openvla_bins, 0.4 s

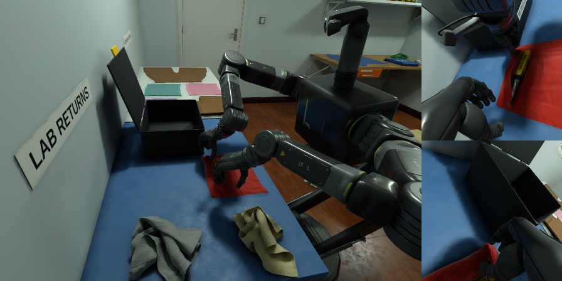R -15 58 895, -6 84 53, -72 -41 56, 22, tips 15 21 124, 15 72 125, 7 43 74, -10 40 66, -22 39 60. L 66 132 707, -6 84 53, 83 34 -45, 40, tips 15 -19 124, 21 -75 125, 4 -75 125, -13 -75 122, -28 -77 110. Base. Camera 577, 5 -84 -53

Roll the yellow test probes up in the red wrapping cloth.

127 135 132 128 128 128 58 128 128 128 128 128 128 128 128 128 128 128 128 128 128 128 128 128 128 128 128 128 106 128 128 128 128 128 128 128 128 128 128 128 128 128 128 128 128 128 128
